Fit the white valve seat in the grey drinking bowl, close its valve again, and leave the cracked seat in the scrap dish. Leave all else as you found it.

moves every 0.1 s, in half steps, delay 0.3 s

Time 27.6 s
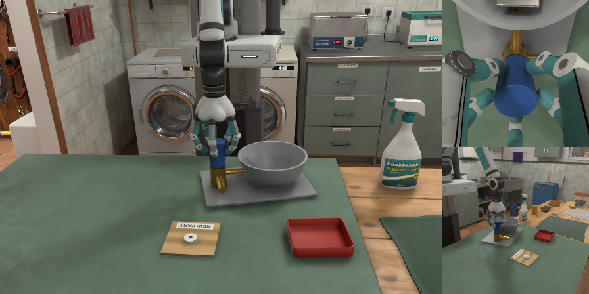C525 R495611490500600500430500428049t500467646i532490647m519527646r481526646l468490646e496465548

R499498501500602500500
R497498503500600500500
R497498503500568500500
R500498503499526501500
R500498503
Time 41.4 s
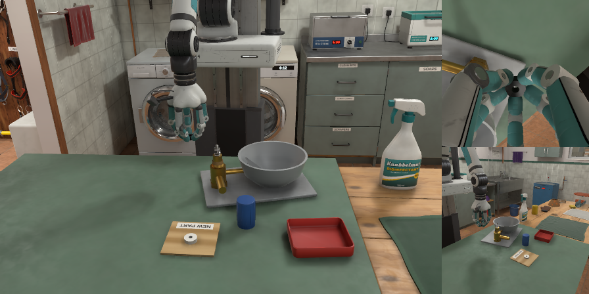C525 R474609505501600500545500589019t500482647i517495647m510514646r490514647l483495646e486458558

R483590514t500510495i487503493m494492495r507489493l512504494
R491580508499502501500
R496560504499502501500
R499538504
R499518501t500508496i489502494m495494496r506490494l510503495
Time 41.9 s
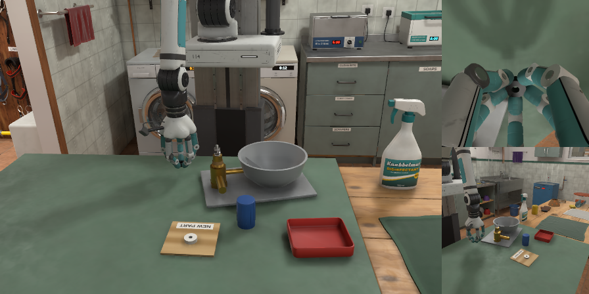C525 R467633510501600500551500586019t500483647i517495646m510514646r490514647l484495647e477472544

Rt500507497i491501496m496495498r505492496l508502496
Rt500507497i490501495m495494497r505491495
Rt500508496i489502494m494493496r506490494l510503495
R499498501i487502493m493492494r507489493l511503494
Rr507489494
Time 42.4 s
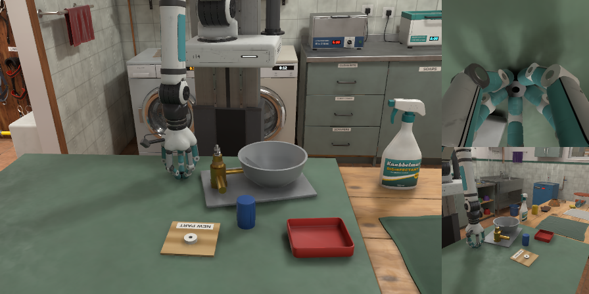C525 R466640511500600500552500585019t500483647i517495646m511515646r490514647l484495647e475480538

Rm494492495
Ri488502494
Rt500507496i490502495m495494496r506491495l509503495
Rt500503498i496501498m498497498r503496498l504501498
Rt500500499i501500500m500501500r500501500l499500500
Rt500499500
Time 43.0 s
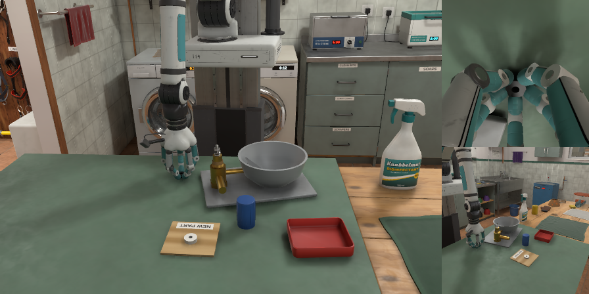C525 R466640511500600500552500585019t500483647i517495646m510514646r490514647l484495646e475480538

R500500503m500501500r499501500
Rt500499500i500500499m500501500l499500500
Rt500498500i502499500m501502500r498502500l498499500
Rt500493500i506498500m504505500r496506500l494498500
Rt500493500i506498500r495506500l492498500
Rt500493500i504498500m502503500l494498500
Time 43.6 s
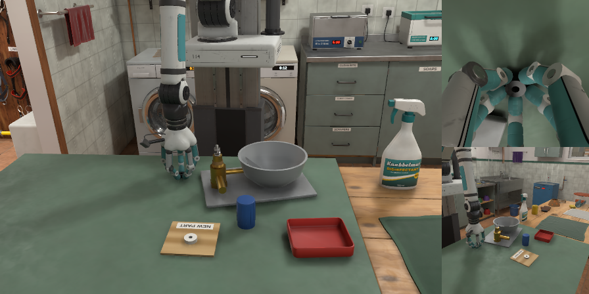C525 R466640511500600500552500585023t500481647i519494646m511516646r489515647l482494647e475480538

R499498501r499502500l498499500
R499478501
R501452501t500501499i498501499m499498499r502498499l503501499
R507426499500498500500t500506498i493502497m496494497r504494497l507502497
R514406492500494500500t500502500i500500501m500500501r500499500l500500501
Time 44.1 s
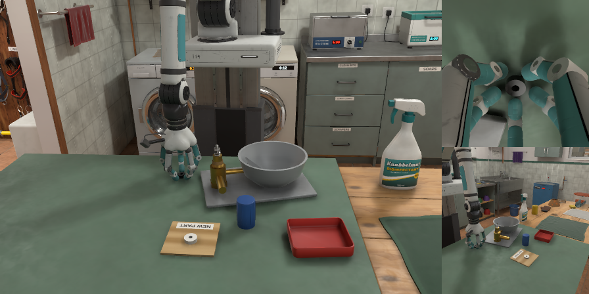C525 R466640511500600500552500585036t500472647i524492646m514520646r485521646l476492646e475480538

R527398482500490500500i499500500m500499500r500499500l501500500
R541402473500488500500i503499502m502503502r498503502l497499502
R551412464500484500500t500500501r499502501
R560422458501482499500
R565434455501480499500i501500500l499500500
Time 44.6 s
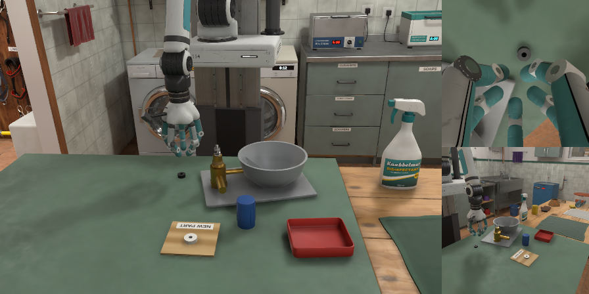C525 R471617507500600499547501588031t500475646i522493646m513518646r486518646l478493646e481465550

R567446454500480500500
R561470459500484500500
R550494468500488497500
R531528478500490497500
R516554490
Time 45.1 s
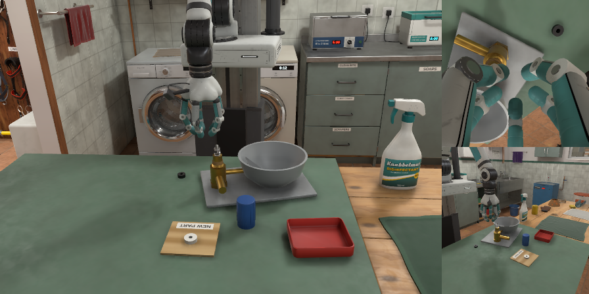C525 R488599495499600500531501595033t500475647i523492647m514520647r486520646l477492647e492457559

R506558497
R500548500
R499528501
R499510504
hold
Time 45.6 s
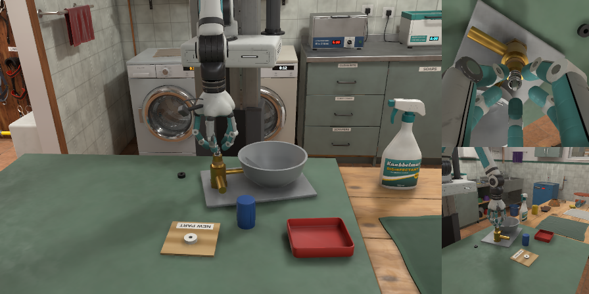C525 R495610490500600500526500597033t500475647i524492647m514520647r486520646l477492647e495463550

hold
hold
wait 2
R497498500
hold
R497498503
